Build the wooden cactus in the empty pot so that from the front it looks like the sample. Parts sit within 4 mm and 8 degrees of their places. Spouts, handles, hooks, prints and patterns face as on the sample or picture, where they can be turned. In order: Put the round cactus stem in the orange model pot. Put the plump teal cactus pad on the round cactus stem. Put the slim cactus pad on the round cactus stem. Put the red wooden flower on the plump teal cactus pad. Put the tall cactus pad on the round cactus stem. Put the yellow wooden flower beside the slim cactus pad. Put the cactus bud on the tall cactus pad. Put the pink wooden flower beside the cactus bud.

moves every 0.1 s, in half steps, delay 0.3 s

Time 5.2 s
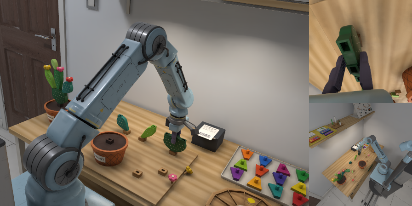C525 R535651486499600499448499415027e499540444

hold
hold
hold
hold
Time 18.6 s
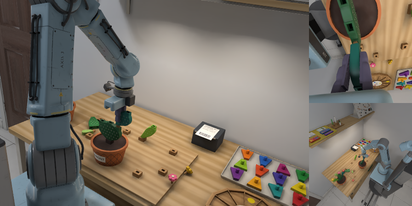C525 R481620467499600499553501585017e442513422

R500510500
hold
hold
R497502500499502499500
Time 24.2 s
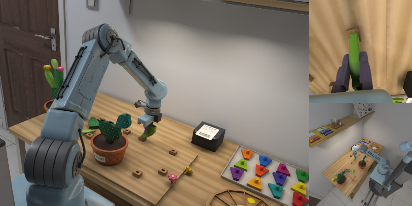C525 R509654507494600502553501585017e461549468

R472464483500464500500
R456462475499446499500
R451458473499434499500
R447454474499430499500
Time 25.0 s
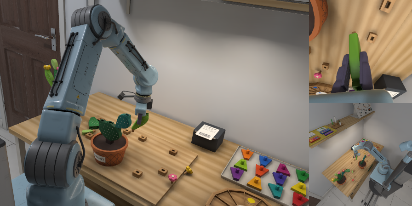C525 R494636499496600499487501599017e456531453

R456456481500426500500
R455458483501426499500
R456460481501426499500
R459462481499424499500
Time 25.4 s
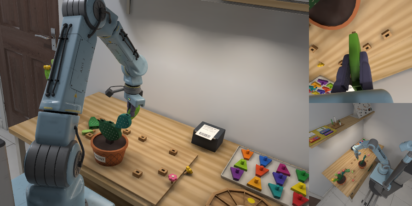C525 R484626495497600497435500576017e454522441

R461466483500424500500
R459468481500424500500
R461470480501424499500
R462474478503426500500
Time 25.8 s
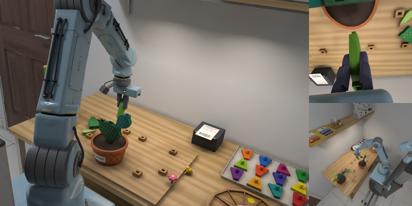C525 R475617491499600497404500528017e453517431

R463480477501424501500
R464484474500424500500
R465492473500426500500
R466496471501430501500
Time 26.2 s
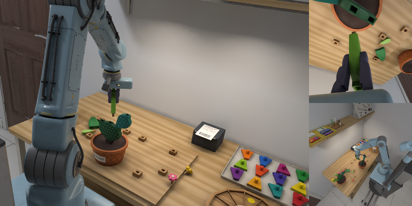C525 R466612486501600499404500471017e453513421

R471502473501440501500
R478506474500452500500
R485508481500466500500
R492506489500480500500
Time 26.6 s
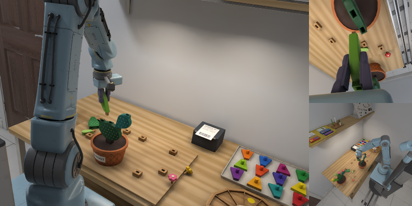C525 R459611479501600500432500427017e452510414

R494504494
R499500499500498500500
hold
hold
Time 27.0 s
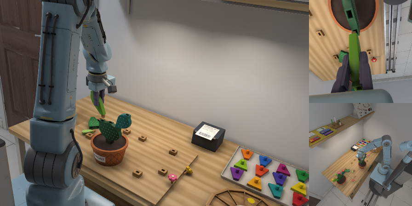C525 R457612476501600500446500416017e452510412

hold
R500506500501500501500
R499510501
R500512503500502503500
R500512503
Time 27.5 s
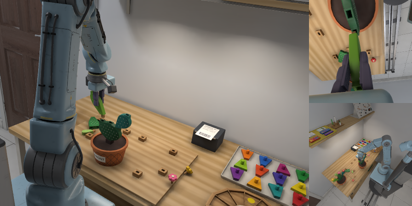C525 R457612477500600500446501416017e452510412

R500512500
R499510499
R500510500
R500512500
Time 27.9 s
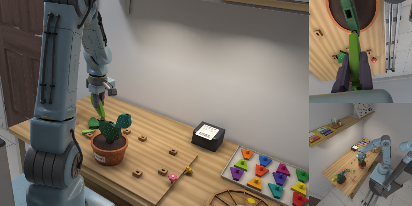C525 R457615477499600500445500416017e452510415

R500512500
R501512499
R501514499
R501516499
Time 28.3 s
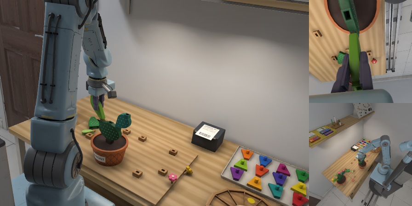C525 R457617477499600501446500416017e452511416

R501512499
R501508499
hold
R501508499500500500500
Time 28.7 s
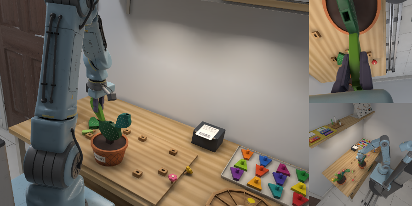C525 R457619477499600501446500416017e452511417

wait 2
R503504500
R501500501497498500500
R500500500
R500500500500498500510
R500500500500500500508
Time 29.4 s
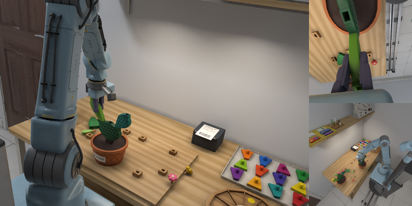C525 R457619477500600500446500416017e452511417

hold
hold
hold
hold
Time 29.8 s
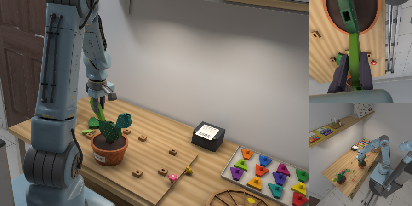C525 R457619477500600499446499416025e452511418

R499486499
R499468496
R499444496
R494432500500498500500
R480442505500496500500
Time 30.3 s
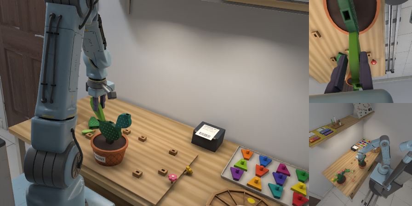C525 R456615477500600500446499416025e452511415

R462464512500492500518
R435498528500488500500
R413526537500486500500
R405554543500488500500e471518570
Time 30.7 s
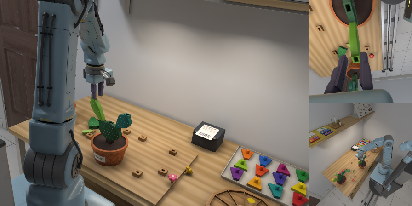C525 R452604478500600500449500414026e450509408

R406570541500490500500e464526580
R410580537500490500500
R416588534500490500500
R422594532500492500500
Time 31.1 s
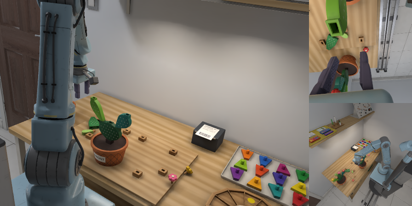C525 R432614486500600499457500410043e445513422

R426600527501492501500
R433602523501494501500
R440604522500494500500
R450592518
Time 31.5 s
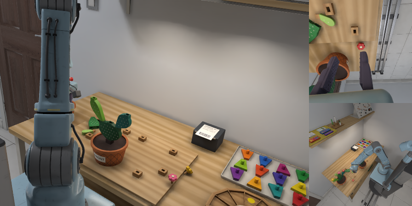C525 R415634493500600499464499407043e436523441

R463574511501498501500
R479550507501498501500
R490532504
R496514501
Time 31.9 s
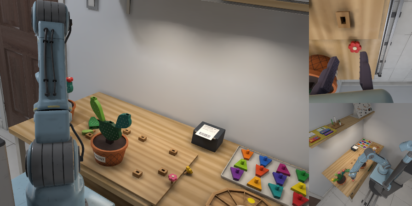C525 R404653496500600499467499406043e426536454

hold
R500500500
hold
R500504500
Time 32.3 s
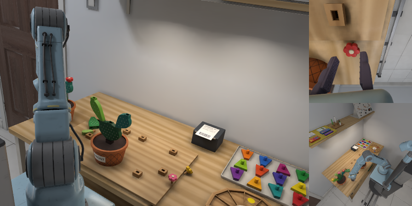C525 R402658497500600499467499406043e424539457

R500516500
R500530500
R500532500501498499500
R500524500
R501514501500500500500
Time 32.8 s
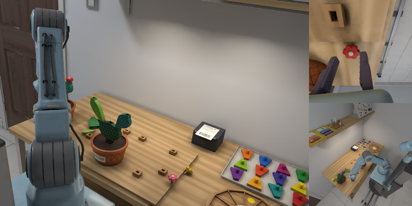C525 R402661497500600499467499406043e424541459

R504506504
hold
hold
R499498501500500500480
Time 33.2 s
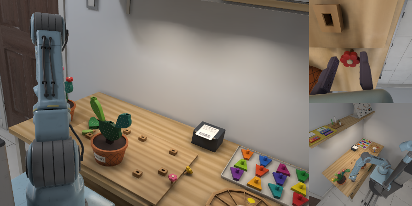C525 R403665497500600499467499405043e423543460

hold
R500500500
hold
hold
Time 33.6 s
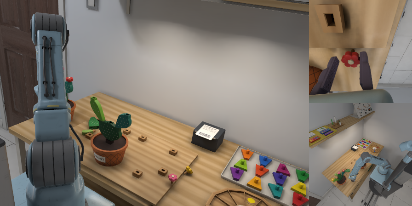C525 R402665497500600499467499405035e423543460

hold
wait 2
R499488499
R500472497500502500500
R510448490500510500500e506462466
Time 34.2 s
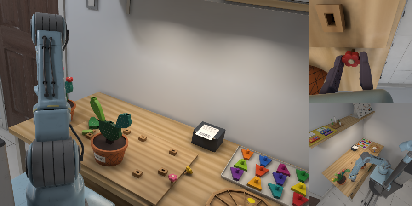C525 R403665497500600500467500405031e423543460

R520428480500522500500
R531412469500536500500
R544404462500544500500
R549404458500550500500
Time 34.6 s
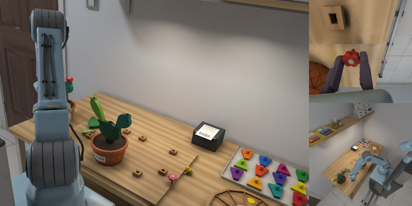C525 R404656496500600499462500407031e424535453

R553408457500554497500
R558414457499556499500
R564420457499556499500
R570424457499558499500
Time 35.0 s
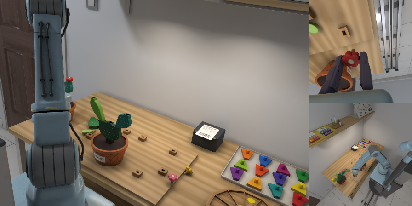C525 R413636488500600500433500426031e431520435

R571430458500558497500
R580434461500560497500
R585442461499562499500
R591450464499562499500
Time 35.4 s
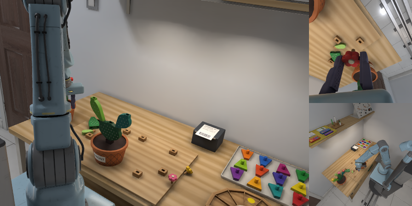C525 R427618478502600500408501461031e439511417

R597458467499562499500
R599466470499560499500
R604476474499558499500
R608484479499556499500
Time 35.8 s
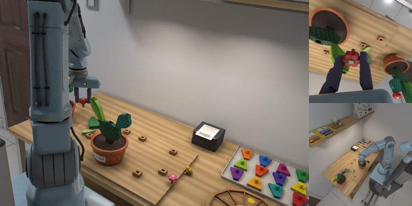C525 R446606470502600499400502506031e447508402

R603492483500552497500
R592500488500544497500
R574506492499534499500
R551506498499522499500
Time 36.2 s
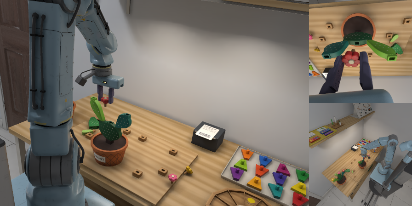C525 R469601465502600497412503548031e451507399

R530506499499512499500
R513504499
R506502500500502500500
hold
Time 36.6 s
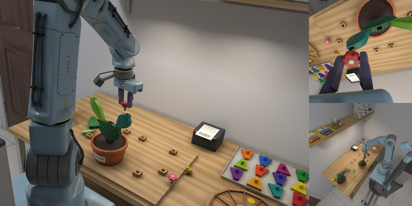C525 R483602464502600496425504566031e452508403

hold
hold
R497504500
R497510500
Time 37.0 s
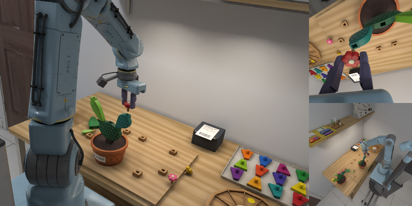C525 R484602464502600496427504568031e453508403

R497512500501500499500
R500510500
R500510500
R500512500
R501512499
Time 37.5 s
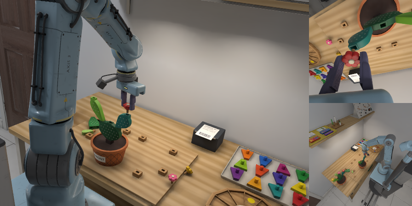C525 R484604464503600496427504568031e453508404

R501510499
R501512499
R501512499
R501514499
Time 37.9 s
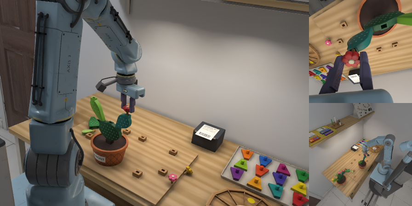C525 R484607463503600497427505568031e453508406

R501514499
R500510500
hold
hold
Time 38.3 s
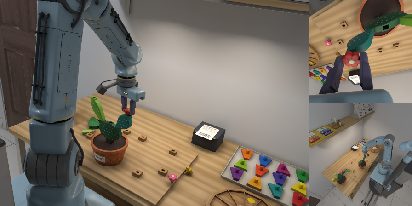C525 R485609463503600496427505568031e453508407

R497498503503498503500
R497496503506498503500
R497496503
R499498501500500500510
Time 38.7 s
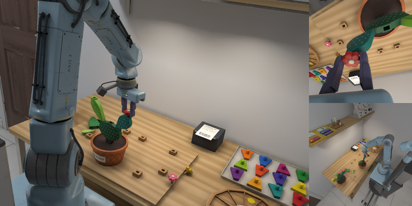C525 R485610463502600497426504567031e453508407

R500498500500500500509
hold
hold
hold
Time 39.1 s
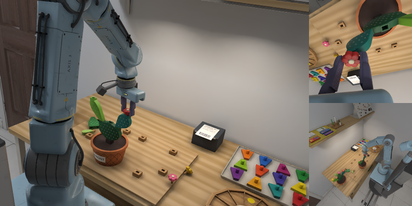C525 R484609464502600499426502567040e453508406

hold
R499488501
R496474504
R494462511500504500500
R493458524499512501500
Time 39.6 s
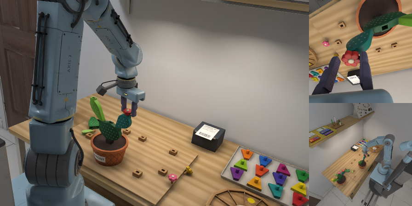C525 R484609463502600499426502567040e453508405

R485474548496528504500
R477494570494544506519e485514568
R472516583494556508500e482522587
R469530583496560510500e482528593
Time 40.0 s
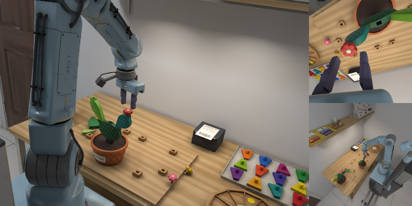C525 R483601467501600498431502572040e452508406

R471544582498564510500
R469552577498564510500
R469560572500564511500
R470564569503564511500
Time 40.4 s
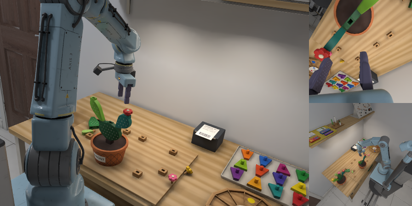C525 R476605485493600495467503594059e448514426

R471568565503564511500
R468572562504566510500
R468574559507564510500
R467574555507564510500
